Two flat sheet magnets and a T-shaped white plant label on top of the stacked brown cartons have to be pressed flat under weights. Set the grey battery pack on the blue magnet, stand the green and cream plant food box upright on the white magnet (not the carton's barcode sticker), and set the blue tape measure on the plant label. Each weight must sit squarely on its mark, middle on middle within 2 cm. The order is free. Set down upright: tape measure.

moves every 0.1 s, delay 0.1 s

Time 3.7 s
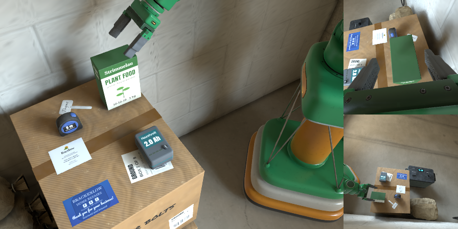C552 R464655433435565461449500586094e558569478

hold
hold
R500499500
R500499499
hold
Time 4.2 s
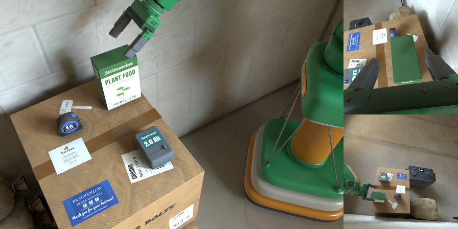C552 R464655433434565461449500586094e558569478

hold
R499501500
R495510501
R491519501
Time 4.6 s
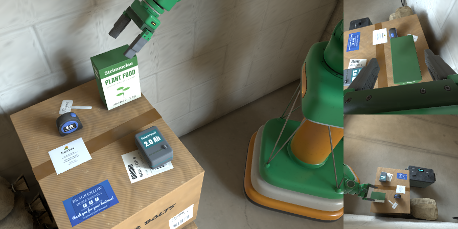C552 R463656433435565461449500586094e557571479

R488524497
R487525495
R488521495
R490516496
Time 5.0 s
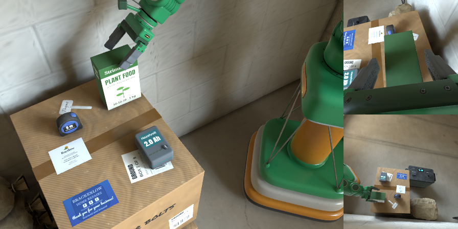C552 R458667431435565461449500586094e550580478

R493514496
R495511497
R497506498
hold
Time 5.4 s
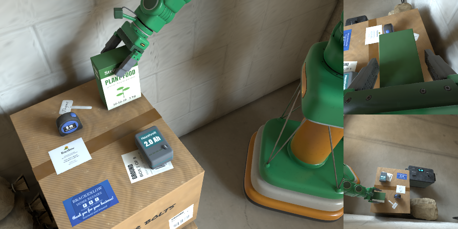C552 R455671430435565461449500586094e548585477

hold
R501500500500500500493
hold
R500500500500500500493
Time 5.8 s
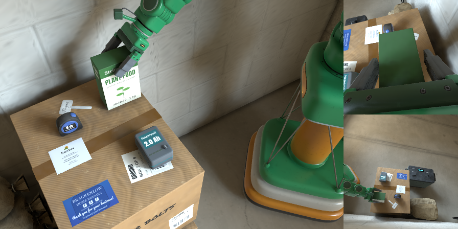C552 R455672430435565461449500586087e548585477

R500499500500500500493
R500499500500500500493
R500500500500500500493
R500500500500500500493
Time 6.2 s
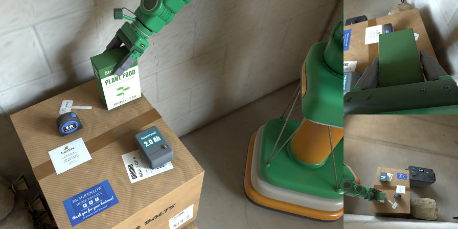C552 R455671430435565461449500586073e548585477

R500500500500500500493
hold
R500500500500500500493
hold
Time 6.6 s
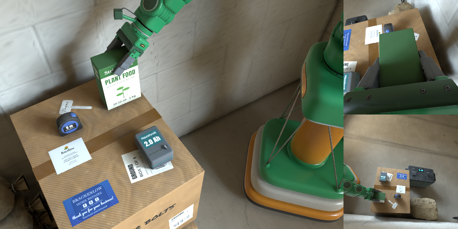C552 R455671430435565461449500586069e548585476

R500500500500500500493
R500499500500500500504
R500494500
R500488500
R499481499
R498478497
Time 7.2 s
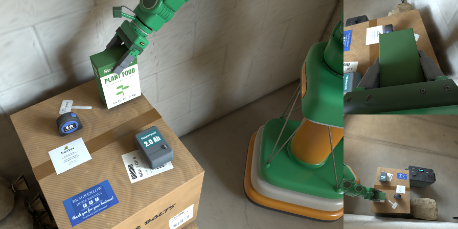C552 R455668429435565461449500586069e548581475

R498477495
R498482494
R498489496
hold
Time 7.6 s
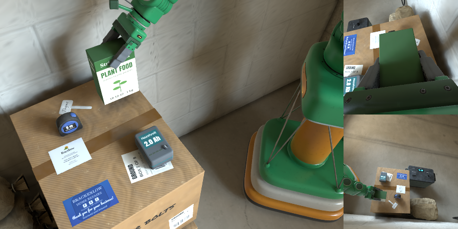C552 R454661427435565461449500586069e548576471

hold
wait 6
R501498501
hold
hold
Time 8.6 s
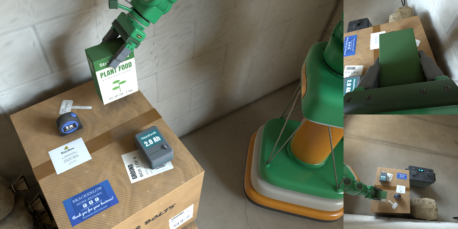C552 R454662427435565461449500586069e548576471

hold
R500495490
R499493478
R502493467
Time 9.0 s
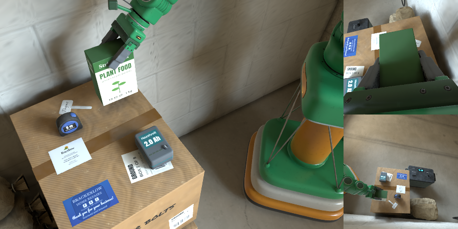C552 R453661423435565461449500586069e548575467

R505494459
R504496452
R500499448
R492502448
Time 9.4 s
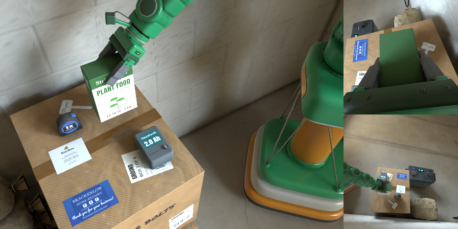C552 R454660402435565461449500586069e546574450

R484504452499500501500
R475502458
R469501465
R467499471
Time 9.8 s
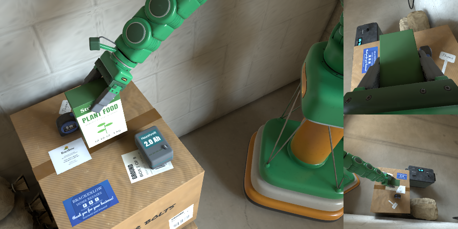C552 R443663383434564461449501586069e538580430

R467496476
R468497481
R471498486
R477503490
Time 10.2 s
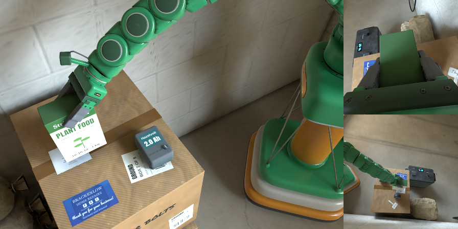C552 R429664374435565461449501586069e530587418

R481506493
R487510497
R493511500
R497506502
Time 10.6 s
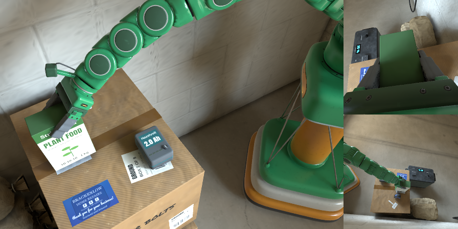C552 R423670371434564461449500586069e525595416

R499503501
R500500501
hold
hold
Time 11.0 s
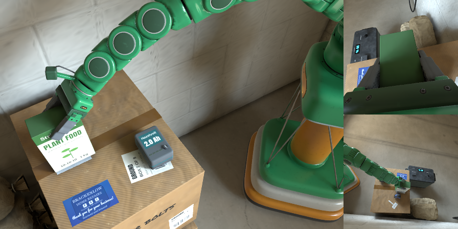C552 R423671371434564461449500586069e525596417

hold
R499502500501499500525
hold
hold
hold
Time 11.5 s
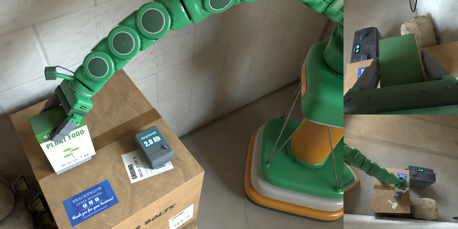C552 R423671371434564460448500586094e524597417

R501499501
R505493503
R510485505
R515476508
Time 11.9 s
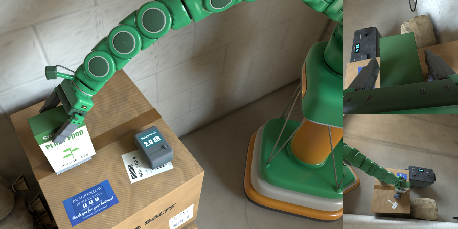C552 R424669372434564461448500586094e526593417

R518471513
R522473520
R525475526500501500493e521469526
R525486534499501500500e519477536
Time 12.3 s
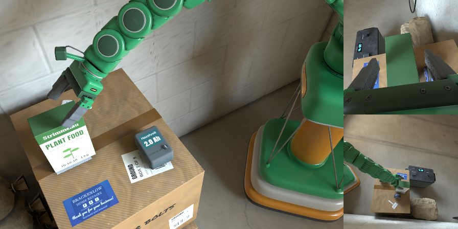C552 R432657378434564460448500586094e535580422

R528499546500501501500e517485553
R526511556500501502493e511490566
R524529564500502502500e503498576
R520552567500502502493e499509535
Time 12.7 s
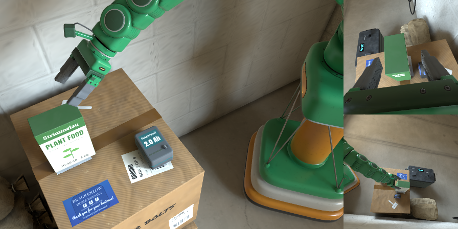C552 R435650387434563459448501585080e541578425

R514572566499502502500e485535601
R505581550500503501493e478550590
R502598535500502500500e479574580
R501617521498501499493e475585563
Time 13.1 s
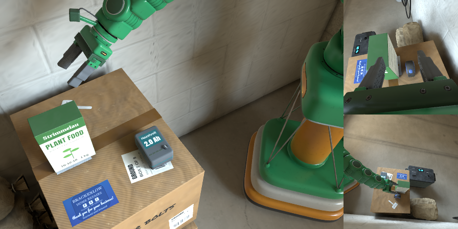C552 R431654403430560461449497586066e539585434

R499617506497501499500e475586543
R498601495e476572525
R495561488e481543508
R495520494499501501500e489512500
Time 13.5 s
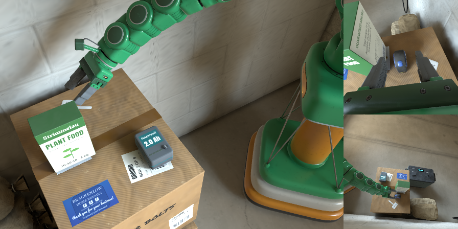C552 R429685403431560460449500586059e532610440

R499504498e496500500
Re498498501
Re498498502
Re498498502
